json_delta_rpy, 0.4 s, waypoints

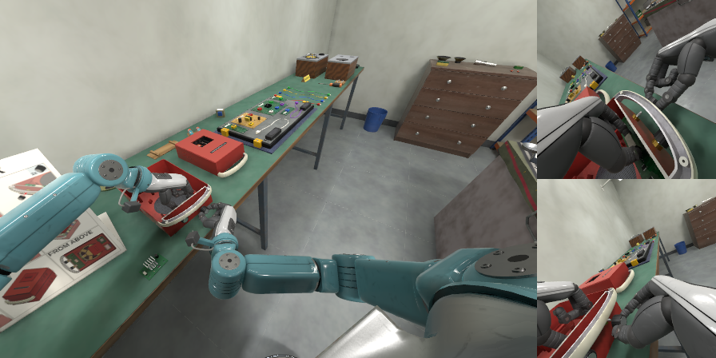R 558 -36 48, 83 44 -34, 47 -88 0, 7, tips 15 32 124, 15 62 125, 7 45 62. L 620 21 50, 1 0 -100, -37 93 0, 9, tips 16 -29 124, 15 -63 124, 6 -45 62. Base. Head -29 43. Camera 182 -39 483, 64 -35 -68, -48 -88 0

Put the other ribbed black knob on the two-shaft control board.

{"right": {"position": {"x": 16.0, "y": -0.8, "z": -1.4}, "rotation": {"roll": 0.0, "pitch": 0.2, "yaw": -0.1}, "grip": 0.00, "thumb": {"thumb_x": 1.0, "thumb_y": 13.5, "thumb_z": -3.9}, "index": {"index_x": 2.0, "index_y": -12.8, "index_z": -3.9}, "middle": {"middle_x": 0.0, "middle_y": 0.0, "middle_z": -0.1}}, "left": {"position": {"x": -1.9, "y": -0.1, "z": -20.9}, "rotation": {"roll": 0.0, "pitch": 0.5, "yaw": -0.3}, "grip": 0.00, "thumb": {"thumb_x": 5.7, "thumb_y": -45.3, "thumb_z": -24.7}, "index": {"index_x": 9.0, "index_y": 40.8, "index_z": -24.8}, "middle": {"middle_x": 0.0, "middle_y": 0.0, "middle_z": -0.1}}, "base": {"forward": 0.0, "left": 0.1, "turn_left": 0.0}}
